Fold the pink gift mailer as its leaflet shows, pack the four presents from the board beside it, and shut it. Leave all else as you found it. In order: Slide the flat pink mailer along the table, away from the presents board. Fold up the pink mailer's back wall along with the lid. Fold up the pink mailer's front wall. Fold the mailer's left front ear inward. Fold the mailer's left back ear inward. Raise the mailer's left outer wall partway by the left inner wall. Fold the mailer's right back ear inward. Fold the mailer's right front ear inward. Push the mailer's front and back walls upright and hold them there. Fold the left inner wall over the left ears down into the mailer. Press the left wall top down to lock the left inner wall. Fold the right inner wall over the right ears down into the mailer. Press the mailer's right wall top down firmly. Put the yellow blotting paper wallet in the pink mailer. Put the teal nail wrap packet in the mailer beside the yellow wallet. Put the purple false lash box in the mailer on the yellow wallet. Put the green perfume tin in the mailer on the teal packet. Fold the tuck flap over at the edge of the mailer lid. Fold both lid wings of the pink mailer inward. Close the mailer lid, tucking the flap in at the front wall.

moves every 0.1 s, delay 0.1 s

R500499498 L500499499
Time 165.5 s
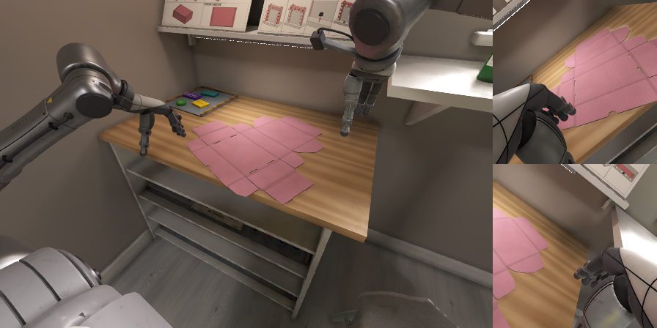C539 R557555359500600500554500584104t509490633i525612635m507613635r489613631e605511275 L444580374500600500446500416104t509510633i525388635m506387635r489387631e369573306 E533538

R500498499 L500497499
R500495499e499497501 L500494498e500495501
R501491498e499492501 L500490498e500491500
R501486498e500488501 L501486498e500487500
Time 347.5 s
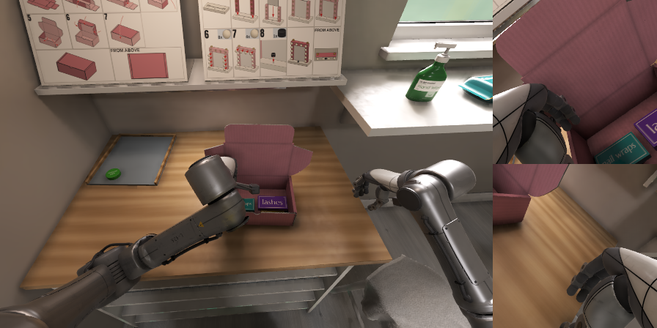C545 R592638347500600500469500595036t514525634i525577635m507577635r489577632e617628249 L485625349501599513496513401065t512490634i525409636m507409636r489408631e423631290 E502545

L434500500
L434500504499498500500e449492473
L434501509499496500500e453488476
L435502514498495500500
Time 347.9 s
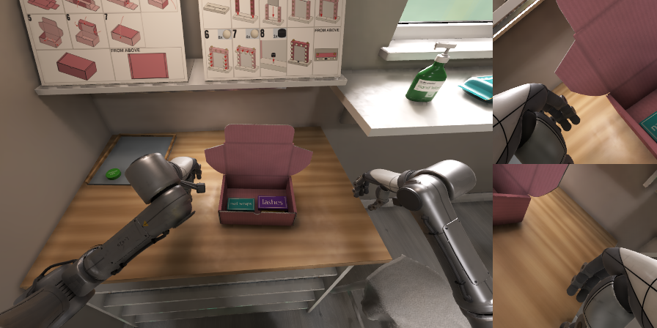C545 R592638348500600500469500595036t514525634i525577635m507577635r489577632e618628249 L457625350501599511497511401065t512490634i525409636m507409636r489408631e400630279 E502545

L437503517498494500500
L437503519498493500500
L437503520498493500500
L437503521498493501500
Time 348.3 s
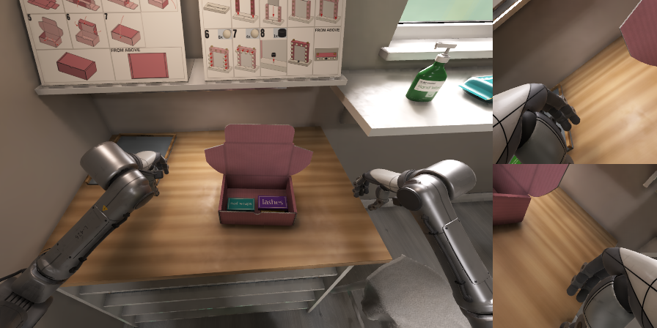C545 R593638348500600500469500595036t514525634i525577635m507577635r489577632e618628249 L430626358501600507505507400065t512490634i525409636m507409636r489408631e385624270 E502545

L438503521498493501500
L438503520498493500500
L438503520498494500500
L438503521498494500500
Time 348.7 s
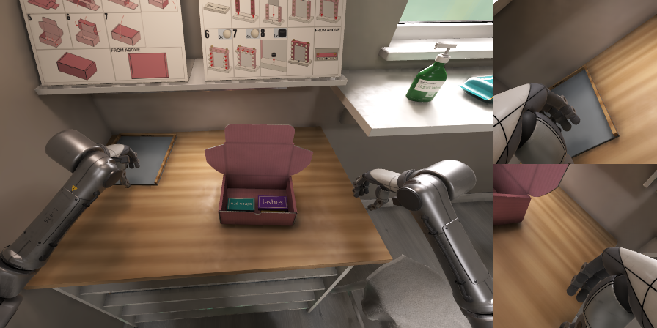C545 R593638348500600500469500595036t514525634i525577635m507577635r489577632e618628249 L404628367500600503515503401065t512490634i525409636m507409636r489408631e376618267 E502545

L438503521498493501500
L442503519498493501500
L463501511
L483497504
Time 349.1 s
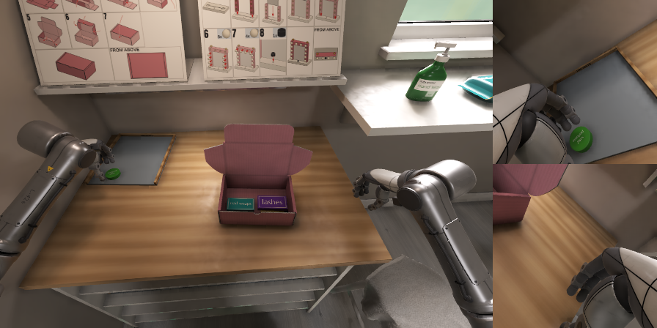C545 R592638347500600500469500595036t514525634i525577635m507577635r489577632e617628248 L380630375501600499523499403065t512490634i525409636m507409636r489408631e370611268 E502545

L506502495500501499500
R497498498
hold
hold
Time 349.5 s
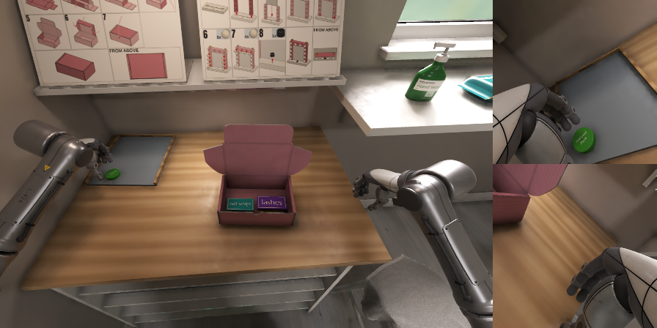C545 R592638347500600500469500595036t514525634i525577635m507577635r489577632e617628248 L380629374501600500523499403065t512490634i525409636m507409636r489408631e370611268 E502545

L500502498
L498500499e504503503
L497499499e508507505
Le510509505
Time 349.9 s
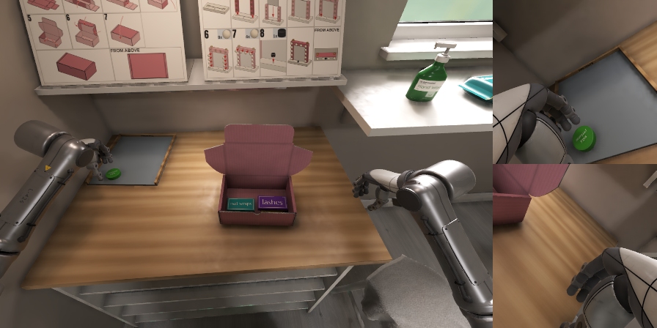C545 R592638347500600500469500595036t514525634i525577635m507577635r489577632e617628249 L380630375501600499523499403065t512490634i525409636m507409636r489408631e371611269 E502545

hold
hold
hold
hold
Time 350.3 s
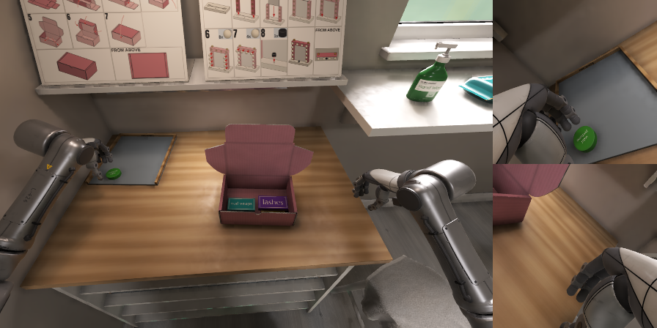C545 R592638347500600500469500595036t514525634i525577635m507577635r489577632e618628248 L381630375502600499523499403065t512490634i525409636m507409636r489408631e374614270 E502545

hold
Le506505504
Le518515508
Le529522512
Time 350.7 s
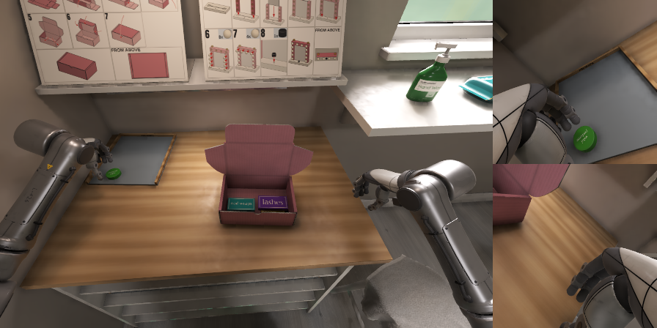C545 R593638347500600500469500595036t514525634i525577635m507577635r489577632e618628249 L381629375502600499523499403065t512490634i525409636m507409636r489408631e375614270 E502545

Le534522514
Le535520515
Le528514513
hold
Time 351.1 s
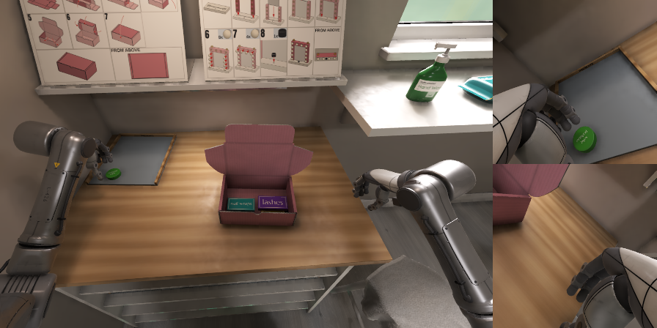C545 R593638347500600500469500595036t514525634i525577635m507577635r489577632e618628248 L381630375502600500523499403065t512490634i525409636m507409636r489408631e387623275 E502545

hold
hold
L493512515500493501500
L488526529501486501500
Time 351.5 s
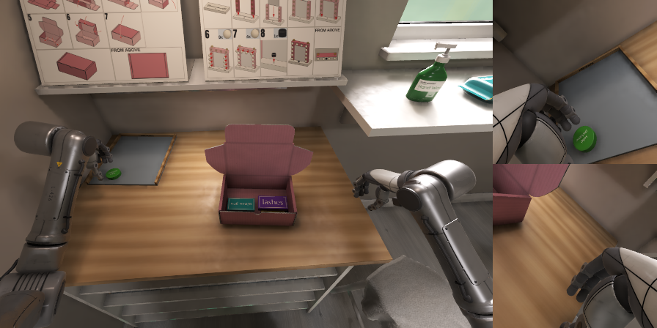C545 R593638347500600500469500595036t514525634i525577635m507577635r489577632e618628249 L380630375501600499524499403065t512490634i525409636m507409636r489408631e391625277 E502545

L489534529501486501500
L492534519501490502500
L496527509
L499519502
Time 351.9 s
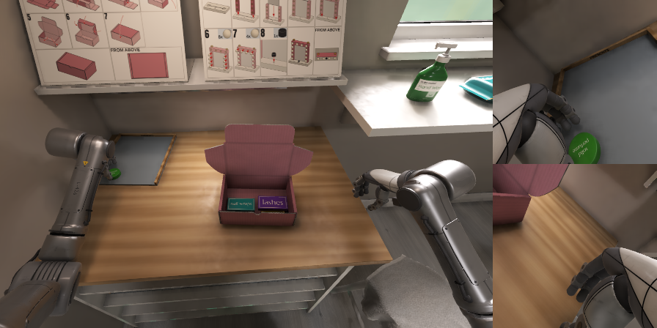C545 R592638347500600500469500595036t514525634i525577635m507577635r489577632e618628248 L376644385500600499540499408065t512490634i525409636m507409636r489408631e396625281 E502545

L500510499
hold
hold
hold
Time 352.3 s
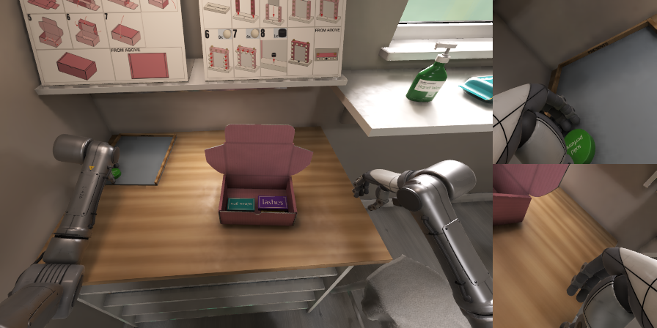C545 R592638347500600500469500595036t514525634i525577635m507577635r489577632e618628248 L376648386500600500540500408065t512490634i525409636m507409636r489408631e397627281 E502545

hold
hold
hold
L499499499
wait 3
Lt500497500i499503500m500504500r500503500
Lt501496500i499505500m500505500r500505500
Li500505500m500505500r500505500
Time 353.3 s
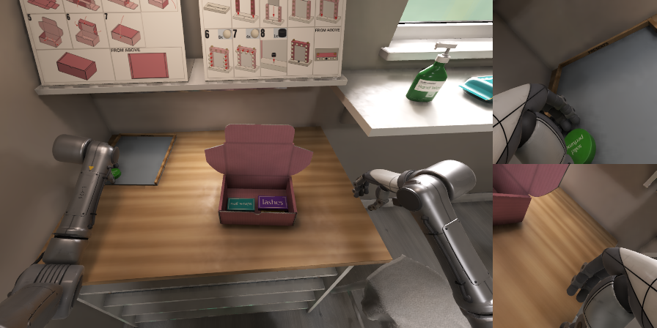C545 R592638347500600500469500595036t514525634i525577635m507577635r489577632e618628248 L376648386500600500540500408064t512489634i525409636m507410636r489408631e397627281 E502545

Lt501496500i500505500m500505500r500505500
Lt501496500i500505500m500505500r500505500
Lt501496500i500505500m500505500r500505500
Lt501496500i500505500m500505500r500505500
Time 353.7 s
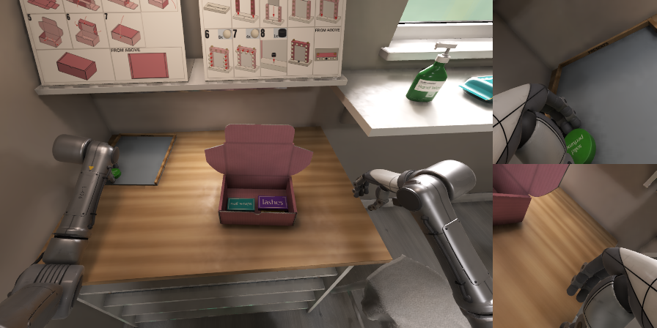C545 R592638347500600500469500595036t514525634i525577635m507577635r489577632e618628248 L376648386500600500540500408052t513484634i525416636m507416636r489415631e397627281 E502545

Lt501496500i500506500m500505500r500505500
Lt500501500i500506500m500501500r500505500
Lt500501500i500506500r500505500
Lt500496499i500501499m500502499r500506500
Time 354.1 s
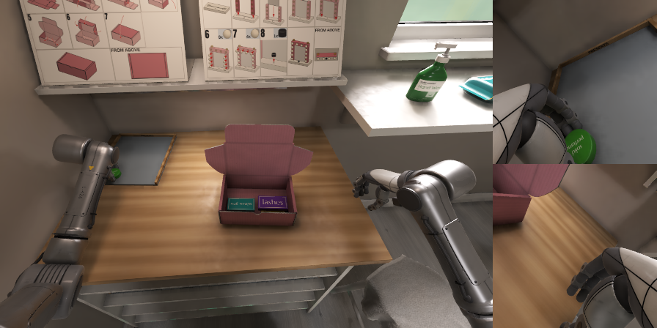C545 R592638347500600500469500595036t514525634i525577635m507577635r489577632e618628248 L376648386500600500540500408045t513482634i525422636m507420636r489421631e397627281 E502545

Lt501489499i500502499m500503499
Lt501485498i499504499m500504499
Lt501487498i499506499
L500494499t501488498i499507499m500505499
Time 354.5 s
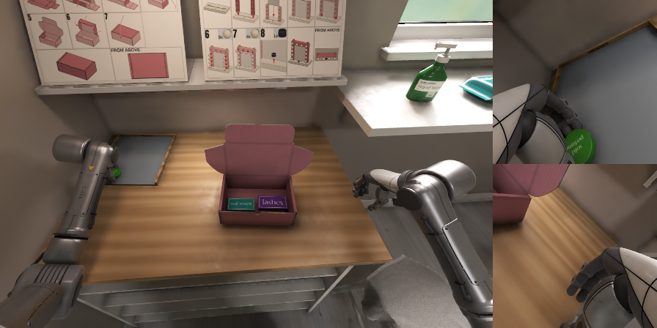C545 R592638347500600500469500595036t514525634i525577635m507577635r489577632e618628248 L376648386500600500540500408044t513481634i525422635m507420635r489427631e397627281 E502545

L500485499t501488499m500506499
L500477499t501489499
L500474499t501488499
L501479500t501488498
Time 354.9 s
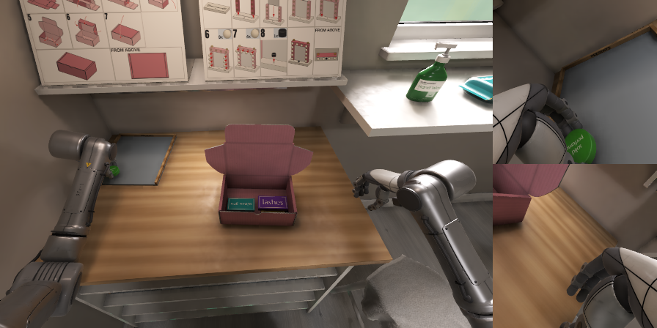C545 R593638347500600500469500595036t514525634i525577635m507577635r489577632e618628248 L376643386500600500540500408043t513481634i525422635m507421636r489427631e396625282 E502545

Lt501488498
L500497499t501488498
Lt501488498
Lt501488498
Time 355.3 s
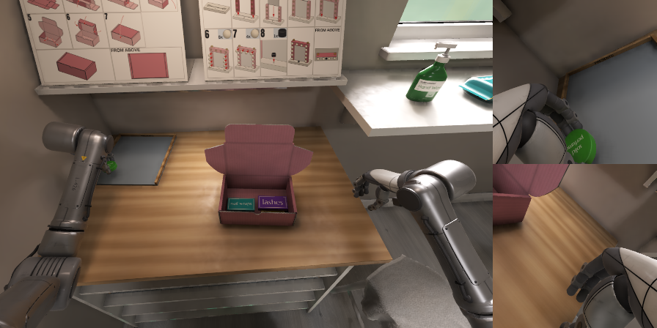C545 R592638347500600500469500595036t514525634i525577635m507577635r489577632e618628248 L376638386500600500540500408043t513481634i525422636m507421636r489427631e396624284 E502545

L512493493t501488498
L533482483501501500500t501488498
L550476476502502500500t501488498
L556475473503503500500t501488498
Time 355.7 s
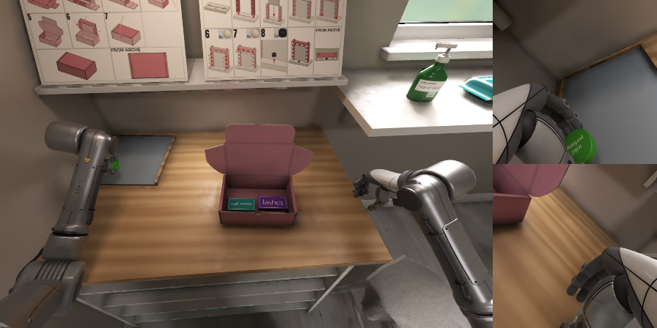C545 R593638347500600500469500595036t514525634i525577635m507577635r489577632e618628248 L384633382500600501539502408043t513481634i525422636m507421636r489427631e398626282 E502545

L558480472502504500500t501488498
L559486472502506500500t500488498
L560492472501507499500t500488498
L561496472501508499500t500488498
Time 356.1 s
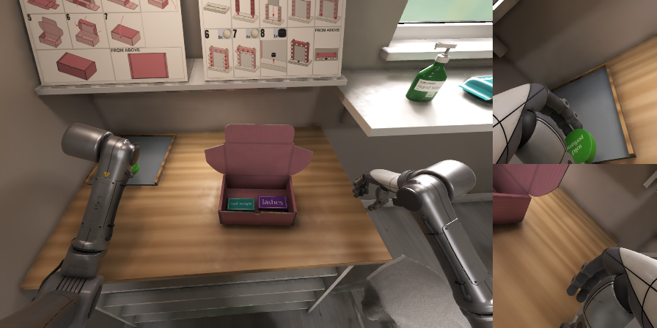C545 R592638347500600500469500595036t514525634i525577635m507577635r489577632e618628248 L408626371499600506533506406043t513481634i525422636m507421636r489427631e406632278 E502545

L561498472501509500500t500488498
L561498472502509500500t500488498
L561499472502509500500t500488498e523511491
L561499472502509500500t500488498e524509493
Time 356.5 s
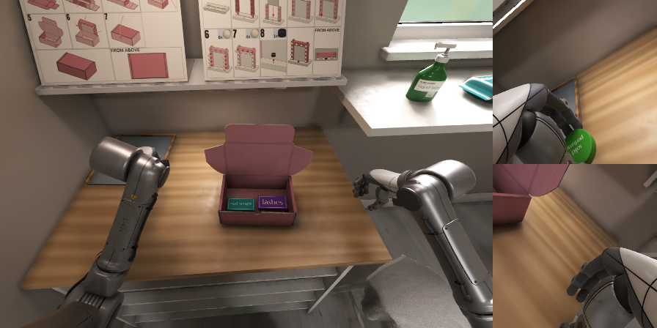C545 R592638347500600500469500595036t514525634i525577635m507577635r489577632e618628249 L433625360499600510522509403043t513481634i525422636m507421636r489427631e416638274 E502545

L562499475501509500500t500488498e527507496
L564499479501508500500t500488498e522503503
L565498486501508500500t500488498e515497513
L565499494500508500500t500488498e510491524
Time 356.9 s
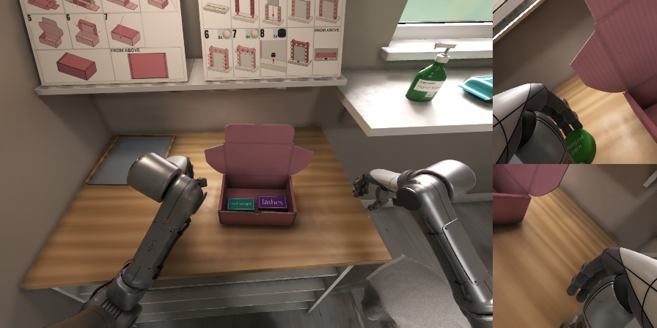C545 R592638348500600500469500595036t514525634i525577635m507577635r489577632e617628249 L460625350499599513510513401043t513481634i525422636m507421636r489427631e425641272 E502545

L566500500499507499500t500488498e513487530
L566500503499507499500t500488498e515484535
L558508504498506500500t500488498e509484532
L542524505495504500500t500488498e505491518
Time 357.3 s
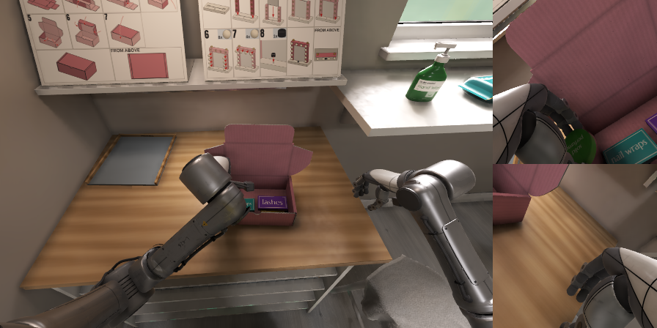C545 R592638348500600500469500595036t514525634i525577635m507577635r489577632e617628249 L487625351500599512500512401043t513481634i525422636m507421636r489427631e431637283 E502545

L523537505493502499500t500488498e503500500
L510543504492501499500t500488498e500506490
L502538502493501499500t500488498
L499527500t500488498
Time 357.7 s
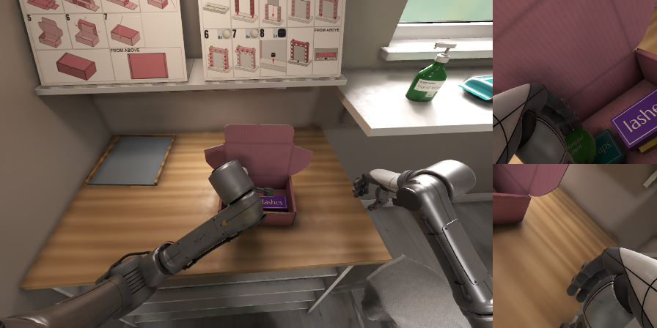C545 R592638347500600500469500595036t514525634i525577635m507577635r489577632e617628249 L496641352499600502498502400043t513481634i525422636m507421636r489427631e432635286 E502545

L499514499t500488498
L499505499t500488498m500506498
L499501499t500488498
Lt500488498
